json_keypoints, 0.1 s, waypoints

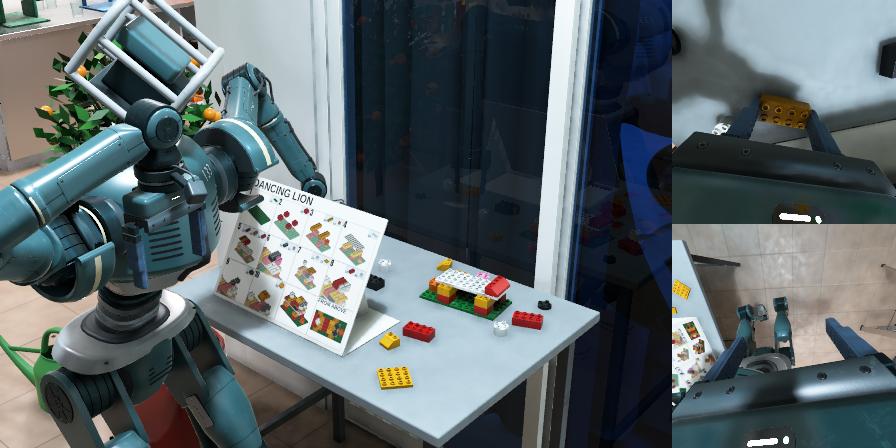R 279 -198 436, 0 0 -100, 1 -100 0, 110. L -25 580 19, 0 0 -100, 79 -62 0, 63. Base. Camera 1107 -982 988, -52 75 -41, 83 55 -3
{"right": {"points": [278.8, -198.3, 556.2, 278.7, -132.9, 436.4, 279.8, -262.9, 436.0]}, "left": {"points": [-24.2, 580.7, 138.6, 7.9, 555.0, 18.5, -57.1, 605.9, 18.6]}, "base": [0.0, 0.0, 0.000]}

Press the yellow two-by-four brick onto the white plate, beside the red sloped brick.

{"right": {"points": [279.2, -198.0, 556.2, 279.2, -132.9, 436.3, 279.2, -262.9, 436.2]}, "left": {"points": [-25.4, 579.8, 139.2, 3.7, 557.7, 19.2, -53.7, 602.7, 19.2]}, "base": [-0.2, 0.3, -0.001]}
